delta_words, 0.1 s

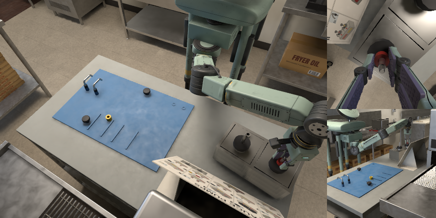R 357 696 282, 0 100 0, 1 0 100, 24. Base. Camera 1774, -4 81 59, 100 5 0

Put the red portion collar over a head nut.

R down 8 away 1 tipaway 0 open 18 B500500500
